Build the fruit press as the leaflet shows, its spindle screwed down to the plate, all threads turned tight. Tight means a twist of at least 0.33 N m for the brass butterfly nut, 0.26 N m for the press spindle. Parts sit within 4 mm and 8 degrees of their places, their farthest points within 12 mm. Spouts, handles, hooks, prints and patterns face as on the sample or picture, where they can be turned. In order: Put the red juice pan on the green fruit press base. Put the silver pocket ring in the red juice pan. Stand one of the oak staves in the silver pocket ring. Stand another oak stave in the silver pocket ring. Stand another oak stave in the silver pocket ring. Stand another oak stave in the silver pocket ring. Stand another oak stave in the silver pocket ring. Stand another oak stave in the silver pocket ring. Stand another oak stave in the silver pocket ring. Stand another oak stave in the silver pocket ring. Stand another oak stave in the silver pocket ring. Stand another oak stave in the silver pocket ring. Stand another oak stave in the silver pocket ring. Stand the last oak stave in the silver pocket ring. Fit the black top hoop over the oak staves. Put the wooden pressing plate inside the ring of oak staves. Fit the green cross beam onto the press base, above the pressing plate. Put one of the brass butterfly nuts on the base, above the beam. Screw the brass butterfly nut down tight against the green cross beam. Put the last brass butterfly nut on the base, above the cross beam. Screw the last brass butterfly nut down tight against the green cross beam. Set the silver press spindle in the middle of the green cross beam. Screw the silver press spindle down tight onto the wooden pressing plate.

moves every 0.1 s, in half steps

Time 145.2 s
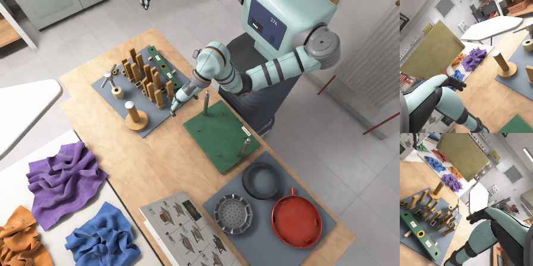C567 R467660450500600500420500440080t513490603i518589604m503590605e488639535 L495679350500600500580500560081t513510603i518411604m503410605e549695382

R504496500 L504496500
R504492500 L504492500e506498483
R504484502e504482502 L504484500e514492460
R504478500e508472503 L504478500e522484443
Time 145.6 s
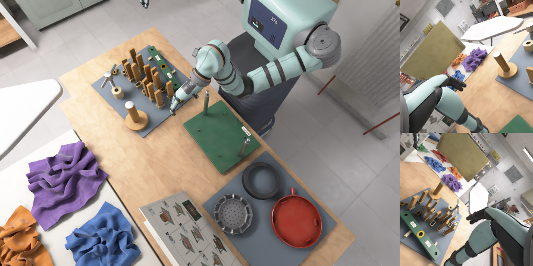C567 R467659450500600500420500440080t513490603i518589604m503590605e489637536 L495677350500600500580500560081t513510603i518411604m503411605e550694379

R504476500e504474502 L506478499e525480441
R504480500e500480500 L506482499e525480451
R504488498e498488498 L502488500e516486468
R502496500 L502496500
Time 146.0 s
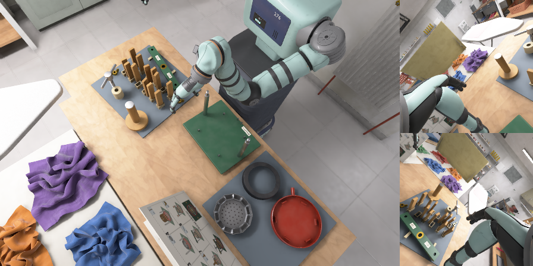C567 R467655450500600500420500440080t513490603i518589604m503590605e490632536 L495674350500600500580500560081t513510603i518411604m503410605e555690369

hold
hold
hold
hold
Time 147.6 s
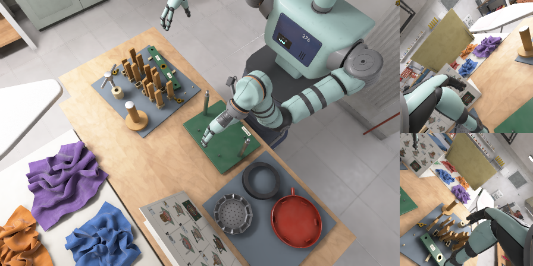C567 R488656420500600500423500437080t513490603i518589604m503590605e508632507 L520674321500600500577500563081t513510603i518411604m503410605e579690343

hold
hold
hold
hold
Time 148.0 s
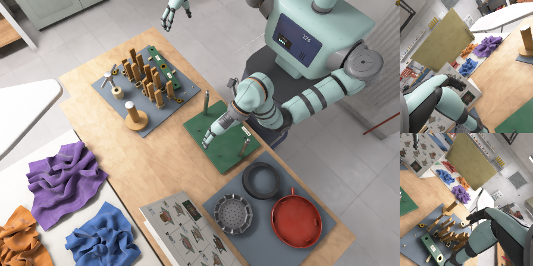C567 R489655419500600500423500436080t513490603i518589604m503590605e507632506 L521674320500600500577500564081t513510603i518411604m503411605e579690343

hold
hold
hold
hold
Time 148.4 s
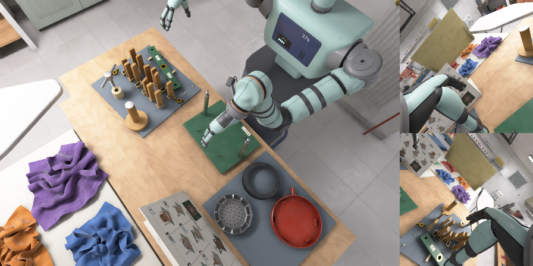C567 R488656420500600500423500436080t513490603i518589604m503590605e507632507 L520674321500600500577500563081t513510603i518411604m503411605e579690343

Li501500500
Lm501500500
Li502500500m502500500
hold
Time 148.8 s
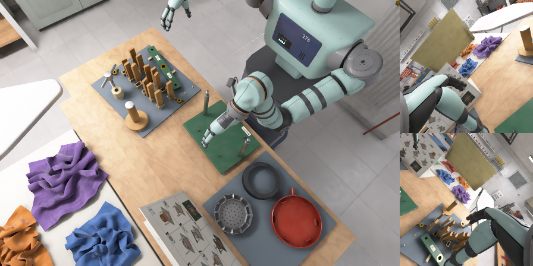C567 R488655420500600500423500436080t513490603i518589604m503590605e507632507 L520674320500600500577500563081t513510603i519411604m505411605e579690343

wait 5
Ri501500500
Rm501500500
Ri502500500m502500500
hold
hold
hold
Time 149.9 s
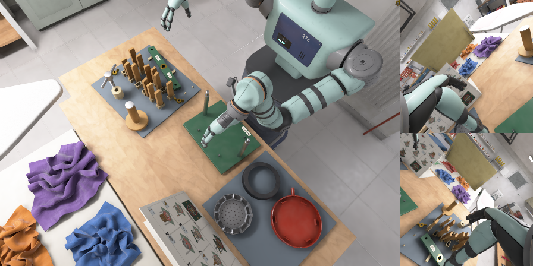C567 R488655420500600500423500436080t513490603i520589604m505590605e507632507 L520674321500600500577500563081t513510603i520411604m505411605e579690343

hold
hold
Le506498485
Le518492460
L504496500e530484432
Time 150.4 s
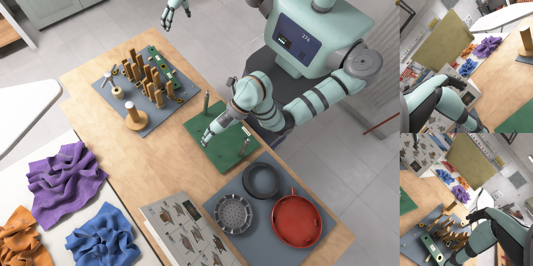C567 R488655420500600500423500436080t513490603i520589604m505590605e507632507 L520674321500600500577500563081t513510603i520411604m505411605e581690339

Le539472417
Le542460413
Le543450419
Le542442427
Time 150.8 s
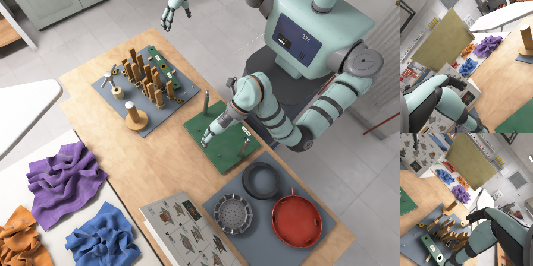C567 R488655420500600500423500436080t513490603i520589604m505590605e507632507 L520675320501600499577500564081t513510603i520411604m505411605e590682321

L504494502e541434435
Le540428445
Le535424456
Rt500501500i500497501m500499500 Lt500499500i500503501m500501500e534422464
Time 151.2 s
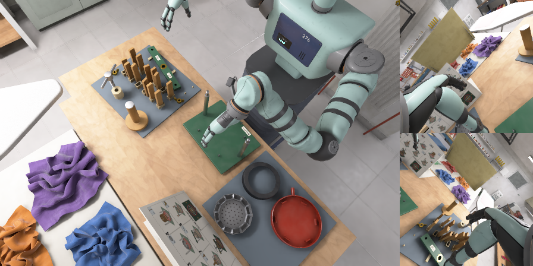C567 R488655420500600500423500436080t513490603i520589604m505590605e507632507 L520675321501600499577500564081t513510603i520411604m505411605e598666309

R492488501500498500500t500506501i500491501m500493500 L513486492502502502500t500494501i500509501m500507500e531440472
R474476503500494500500t500511501i500486501m500488500 L528470483502504502500t500489501i500514501m500512500
R450482506500490500500t500515501i500488500m500488500 L549470470500506500500t500485501i500512500m500512500
R426496508500486502500t500513500i500490500m500488500 L571478456500508500500t500487500i500510500m500512500
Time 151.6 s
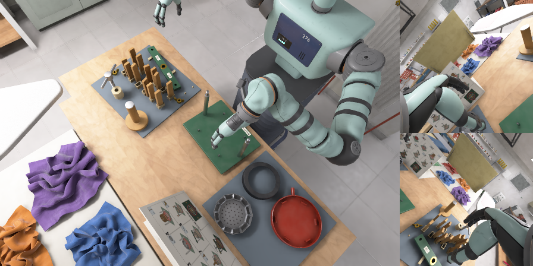C567 R479653421501600500427500432061t513502605i520575605m505578605e507633506 L528670316500600499579500561061t513498605i520425605m505422605e607657303

R413512512500484502500t500512500i500489500m500488500 L586490446502510500500t500488500i500511500m500512500
R405520513500484502500t500512500i500489500m500488500 L596500441500512500500t500488500i500511500m500512500e598522473
R399526512500482502500t500506500i500494500m500489500 L600506438500512500500t500488500i500511500m500512500e604528480
R397530512500482502500t500504500i500495500m500495500 L600508438502510500500t500493499i500502499m500503499e605524488
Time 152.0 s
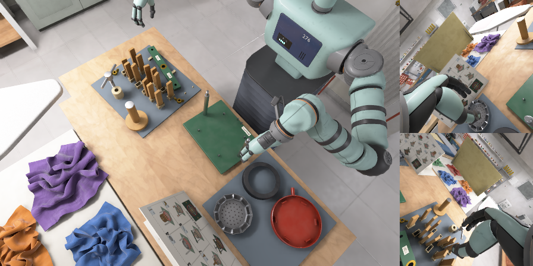C567 R457658423501600500437500423038t513513605i520564606m505564605e503638504 L548671303499600500584501554034t513484605i520438606m505437605e629661296

R399534514500482502500t500503500m500496500 L597508436500510498500t500501500i500501500m500501500e606520496
R401538511500482502500t500501500i500499500m500499500 L598510438500512498500t500499500i500502500m500503500e603518504
R415544510500484502500t501511498i500494498m500493498 L598510438500510498500t500490498i500506499m500506499e602516512
R435552510500488502500t500502500i500499500m500499500 L600510438500510498500t499500500i500501500m500501500e597516519
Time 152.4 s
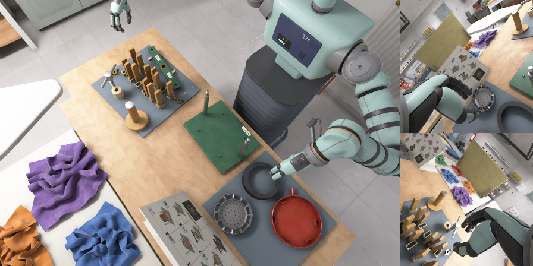C567 R437668426501600500447500415028t513519604i520560605m505559605e497648495 L569673289500600500588500547026t513479604i520441605m505440605e652665297

R460550507500492504500i500501500m500501500 L600510438500510498500t500498500i500501500m500501500e583518523
R484544502i500503501m500503501 L600514438500510500500t501486497i499508499m500507498e573524526
R498526500 L599516436500512500500t500499500i500501500m500501500e562528527
R502508500 L600520438500512498500t500503501i500498501e552534528
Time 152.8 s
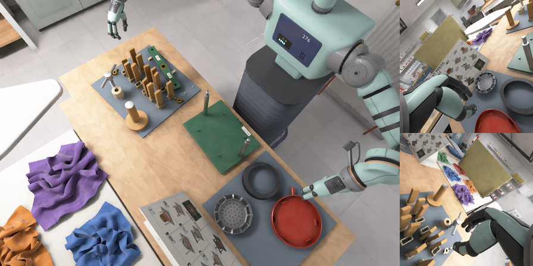C567 R433676426500600500449500414032t513517605i520562606m505562605e495653493 L588676277499600500592501540016t513473603i519445605m505444604e670670303

L588530446500510498500i501495501e537538526
R502498502 L573542453500508498500e525542523
L549546468e512540519
L523546487
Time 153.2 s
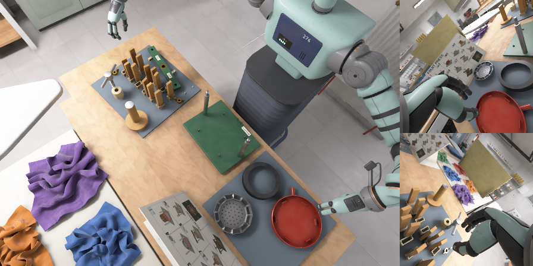C567 R433676426500600500449500414032t513517605i520562606m505562605e496653493 L603684267499600500594501534028t513481605i520440606m505440605e676679308

L508532497
hold
L502500502
hold
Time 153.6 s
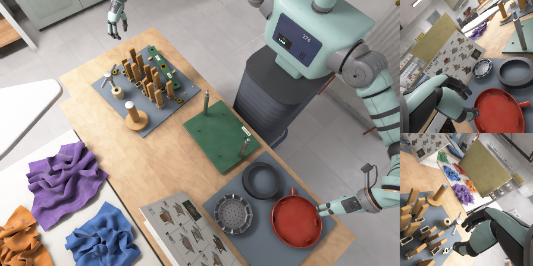C567 R433676426500600500449500414032t513517605i520562606m505562605e496653493 L604689266500600500594500534028t513481605i520440606m505440605e677682310

L502498502500502500500
hold
hold
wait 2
R502496502 L502494502
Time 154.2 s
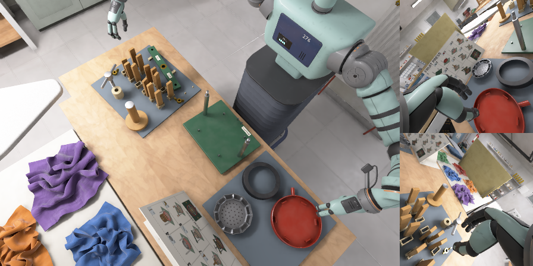C567 R433676426500600500449500414032t513517605i520562606m505562605e496653494 L604689266500600500594500533028t513481605i520440606m505440605e676682310

R504494502 L504494502
hold
hold
L499496490500488500500
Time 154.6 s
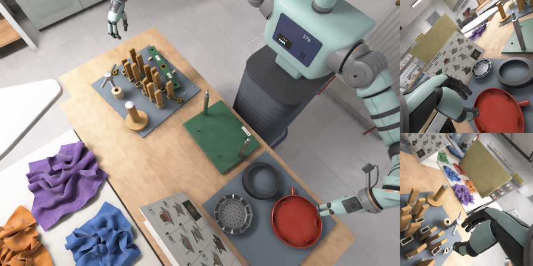C567 R433675426500600500449500414032t513517605i520562606m505562605e496653494 L604688266500600500594500535028t513481605i520440606m505440605e677681310

L495498478500474498500
L492514467500464498500
L491532457502454498500e479512494
L491544453502448498500e473518493
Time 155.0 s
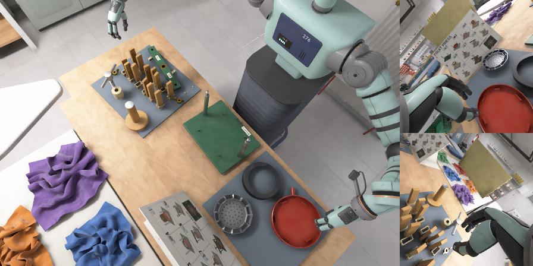C567 R433675426500600500449500414032t513517605i520562606m505562605e496653494 L602693258502600502579497561028t513481605i520440606m505440605e674681308

L490550451502444498500e471518493
L490554451502442498500e467518492
L490556451502442498500e461518490
L492558451502442498500e453520491
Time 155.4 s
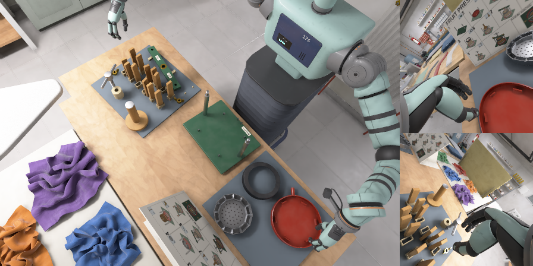C567 R433676426500600500449500414032t513517605i520562606m505562605e496653494 L600704248502600505551494586028t513481605i520440606m505440605e667685306

L491558453502444498500
L491560459502448498500
L494560468500456500500
L498554482500470500500
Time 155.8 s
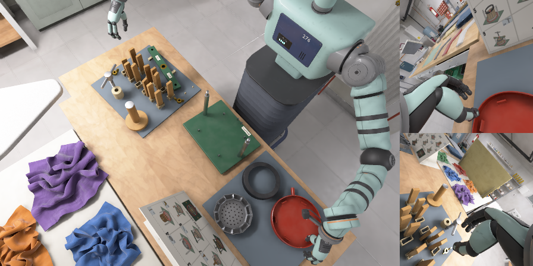C567 R433676426500600500449500414032t513517605i520562606m505562605e496653494 L598718238501600508514492599028t513481605i520440606m505440605e657689305

L499544494500486500500
L502524500
hold
hold
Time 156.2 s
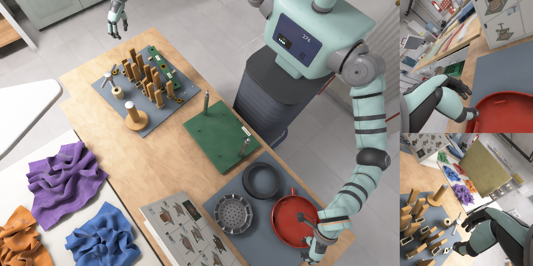C567 R433675426500600500449500414032t513517605i520562606m505562605e496653494 L598724237500600508508492599028t513481605i520440606m505440605e655691306

L500498502
L500498502
L502498502500498500500
hold
hold
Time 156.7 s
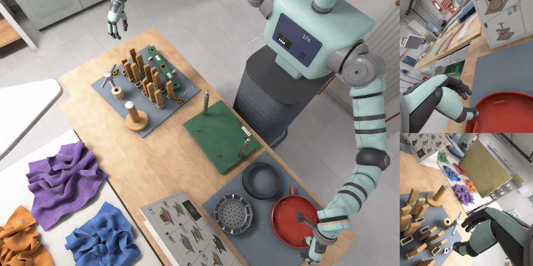C567 R433676426500600500449500414032t513517605i520562606m505562605e496653494 L598725237501600508507491599028t513481605i520440606m505440605e655691306

L496516502500502500500t500495500i500504500m500502501
L494534503t500493500i500506500m500504501
L496540502i500506500m500505500
L500536502t500494500i500506500m500506500
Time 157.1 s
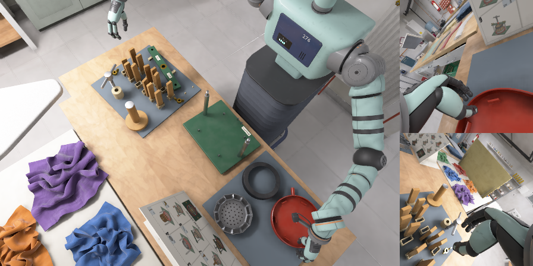C567 R433676426500600500449500414032t513517605i520562606m505562605e496653494 L597732238501600509508491599017t513475605i520446606m505444605e654694307

L502520502t500495500i500506500m500506500
L500504502t500495500i500506500m500505500
Lt500494500i500507500m500506500
Lt500494500i500507500m500506500
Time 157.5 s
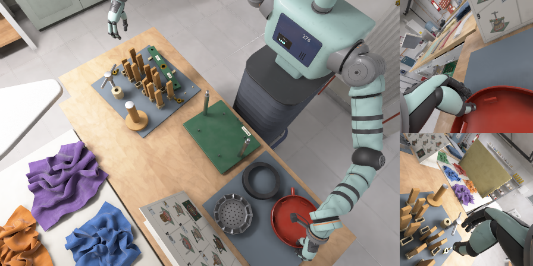C567 R433676426500600500449500414032t513517605i520562606m505562605e496653494 L597734238501600509508491599005t513469605i521452606m505451606e654695308

Lt500494500i500503500m500506500
Lt500495500i499500499m500506500
Lt502484493i497510496m499507496
Lt504470483i495518492m499513491
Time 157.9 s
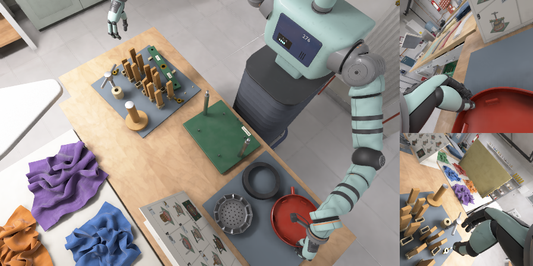C567 R433676426500600500449500414032t513517605i520562606m505562605e496653494 L597734238501600509508491599000t513466605i520455606m505455606e654695308

Lt507461471i494523488m498519486
Lt507462472m499518487
Lt507462473m501517488
hold
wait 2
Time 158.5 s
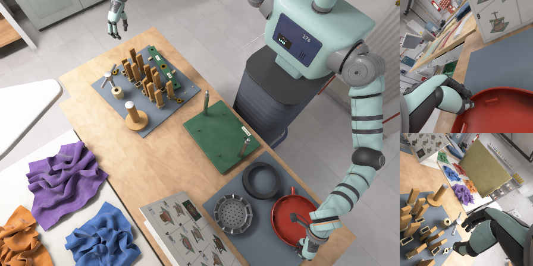C567 R433676426500600500449500414032t513517605i520562606m505562605e496653494 L597734238501600508508492599000t513465604i520456606m505456605e654695308

L502486502
L502472502
L502458502
L502444502
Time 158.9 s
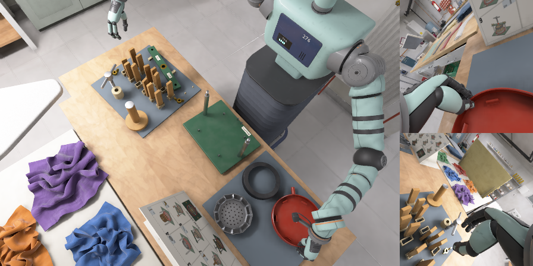C567 R433676426500600500449500414032t513517605i520562606m505562605e496653494 L597731238501600508508492599000t513465604i520457606m505456605e654693307

L500424500
L500410502
L499410506
L493420513502502500500
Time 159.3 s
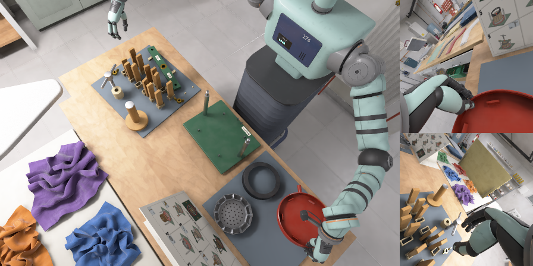C567 R433676426500600500449500414032t513517605i520562606m505562605e496653494 L596712238501600508508492599000t512465604i520457605m505456604e654687304

L479424531502508500500
L469426548502512500500
L457428563502514500500
L450430574500518500500
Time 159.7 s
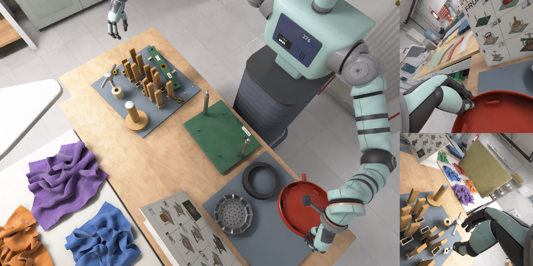C567 R433676426500600500449500414032t513517605i520562606m505562605e496653494 L591699245501600508515492599000t512465604i520457605m505455604e651683302

L447434579500518500500
L445436579502518500500
L445436579502520500500
L445438581502520500500
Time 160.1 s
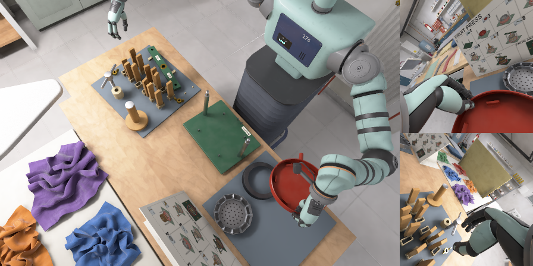C567 R433676426500600500449500414032t513517605i520562606m505562605e496653494 L577683264502600506530494595000t512465604i520457605m505455604e646676299

L443440583504520500500
L443440583504520500500
L439446585502520502500
L437454586502520502500
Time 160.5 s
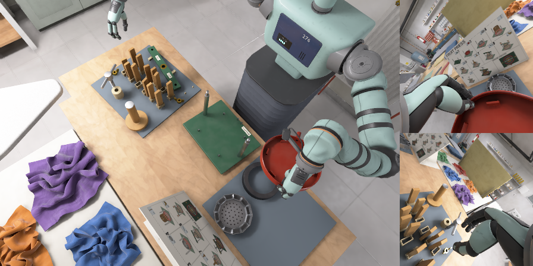C567 R433676426500600500449500414032t513517605i520562606m505562605e496653494 L565671282503600505544494590000t512465604i520457605m505455604e638664296

L433466586502522502500
L429478587502522500500
L427490587502522500500
L428496589502522502500
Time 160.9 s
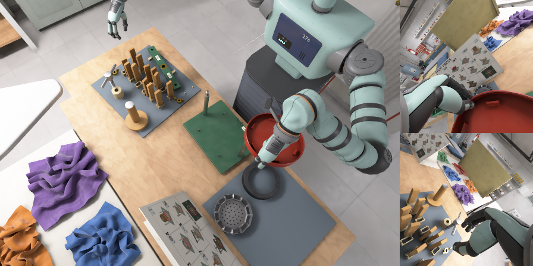C567 R433676426500600500449500414032t513517605i520562606m505562605e496653494 L549667301504600504558494582000t512465604i520457605m505455604e624656297

L427498587502522502500
L425500587502522502500
L425504587502522502500
L427508585502522502500e416520542
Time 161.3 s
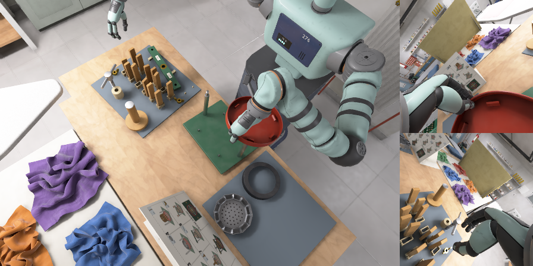C567 R433676426500600500449500414032t513517605i520562606m505562605e496653494 L532668320504600504570494571000t512465604i520457605m505455604e606655303

L434518574500520500500e425532545
L441530563500518500500e437540544
L453542548502514502500
L465554530502508502500
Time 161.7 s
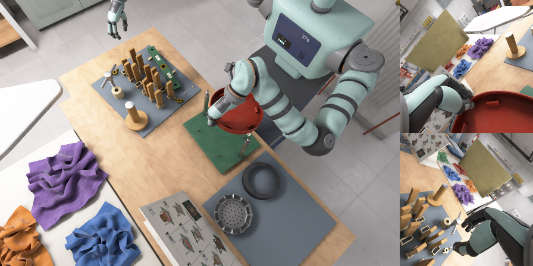C567 R433676427500600500449500414032t513517605i520562606m505562605e496653494 L519675334505600503579495561000t512465604i520457605m505455604e593663312

L478566515
L489582505502502500500
L498596498
L503602494502502500500e524578515
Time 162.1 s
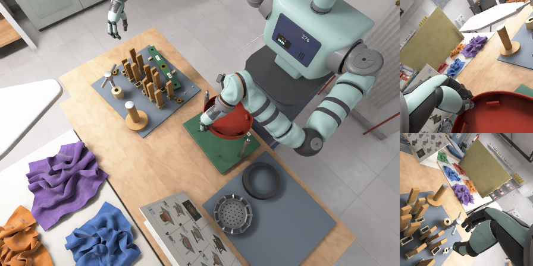C567 R433676426500600500449500414032t513517605i520562606m505562605e496653494 L515693335504600503580495560000t512465604i520457605m505455604e593676315

L506600495
L504592500
L504574502
L504552500
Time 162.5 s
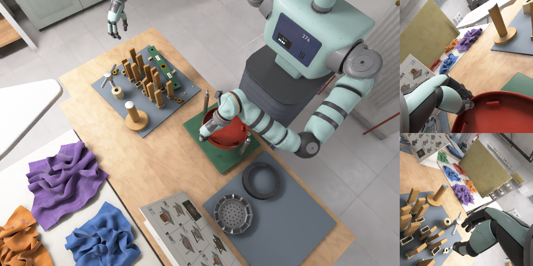C567 R433676427500600500449500414032t513517605i520562606m505562605e496653494 L515713335504600503581495559000t512465604i520457605m505455605e598689318

L504526500500500500500
hold
hold
hold
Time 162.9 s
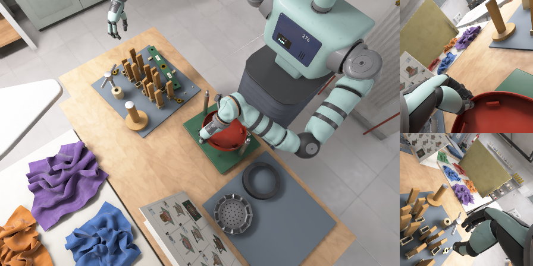C567 R433676426500600500449500414032t513517605i520562606m505562605e496653494 L515717334504600503581495559000t512465604i520457605m505455605e600691318

hold
Li494520489m499518489
L502496500502500498500
hold
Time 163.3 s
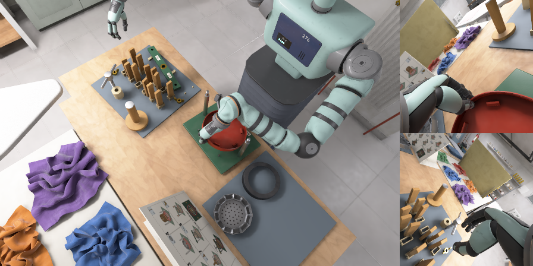C567 R433676426500600500449500414032t513517605i520562606m505562605e496653494 L515717334504600503581495559000t512465604i520457605m505455605e599691318

hold
hold
hold
L504494500
hold
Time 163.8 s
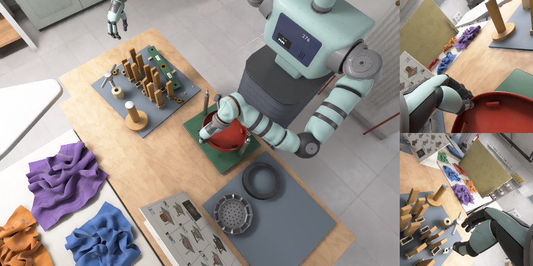C567 R433676426500600500449500414032t513517605i520562606m505562605e496653494 L515717334504600503581495559000t512465604i520457605m505455605e599691318

hold
L504496500
hold
hold
